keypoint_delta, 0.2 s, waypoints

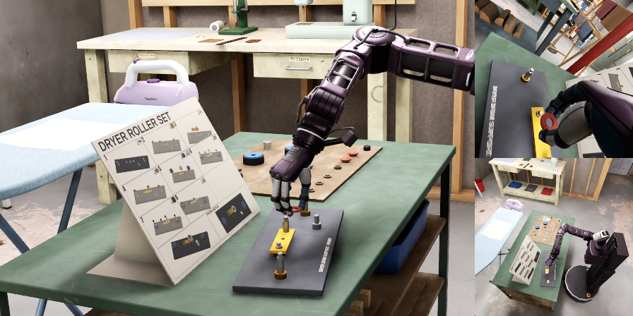R 85 506 1437, 1 100 1, -80 1 -60, 23, tips 12 19 105, 20 54 106, 5 56 105, -8 35 51, -18 34 46. Base. Camera 609, -1 27 96, 100 5 0

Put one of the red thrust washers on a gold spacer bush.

R471500401486500491510500505t500507499i499496499m500497499r500500500l500500500 B500501499
